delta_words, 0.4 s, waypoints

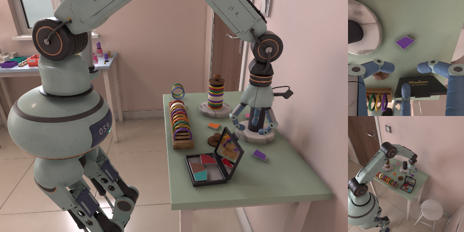R 235 384 643, -1 100 0, -45 -1 -90, 47, tips 0 -32 133, 28 16 132, -27 16 132. Base. Camera 494, -1 46 89, 100 2 0

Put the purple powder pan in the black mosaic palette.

R right 50 down 64 near 8 ccw 6 tipright 1 close 1t500500500i500500500m501500499 B500501500
